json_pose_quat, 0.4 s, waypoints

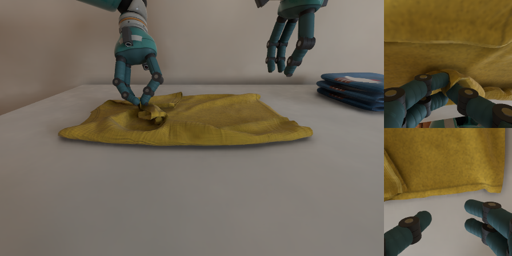R 542 -196 901, 0 0 -100, 100 -1 0, 36, tips 0 -27 146, 12 26 147, -12 26 147. L 500 106 841, -57 -14 -81, -1 -98 18, 0, tips 0 6 143, 12 -7 146, -12 -7 145. Base. Head 0 29. Camera 188 0 943, 88 0 -48, 0 -100 0
{"right": {"position": [0.542, -0.196, 0.901], "rotation": [0.002, -0.710, -0.704, 0.001], "gripper": 0.036, "thumb": [0.000, -0.027, 0.146], "index": [0.012, 0.026, 0.147], "middle": [-0.012, 0.026, 0.147]}, "left": {"position": [0.500, 0.106, 0.841], "rotation": [0.084, 0.950, -0.029, -0.298], "gripper": 0.000, "thumb": [0.000, 0.006, 0.143], "index": [0.012, -0.007, 0.146], "middle": [-0.012, -0.007, 0.145]}, "base": [0.000, 0.000, 0.000], "head": [0.000, 0.498]}

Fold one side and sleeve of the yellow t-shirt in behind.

{"right": {"position": [0.529, -0.192, 0.895], "gripper": 0.029, "thumb": [0.000, -0.023, 0.146], "index": [0.012, 0.021, 0.147], "middle": [-0.012, 0.022, 0.147]}, "left": {"position": [0.502, 0.112, 0.841], "rotation": [0.077, 0.951, -0.029, -0.297], "gripper": 0.001, "thumb": [0.000, 0.000, 0.141], "index": [0.012, 0.000, 0.143], "middle": [-0.012, -0.001, 0.143]}}
